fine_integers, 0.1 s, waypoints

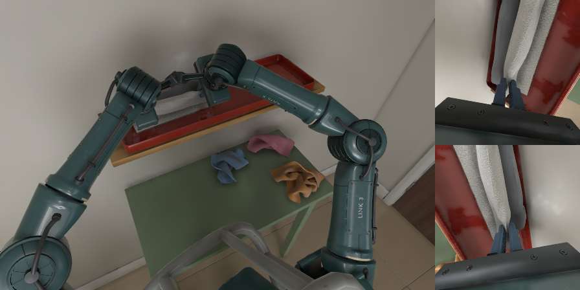R 587 -167 415, 67 0 -74, 74 1 67, 8. L 587 9 416, 67 1 -74, -74 -1 -67, 8. Base. Camera 53 44 836, 60 -29 -75, -44 -90 -1
58743,-16722,41499,17827,17998,6841,819,58690,893,41613,-17950,17813,-6906,847,0,0,0

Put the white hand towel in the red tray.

58822,-16683,41498,17830,18016,6835,447,58774,918,41619,-17986,17859,-6825,699,-6,2,0
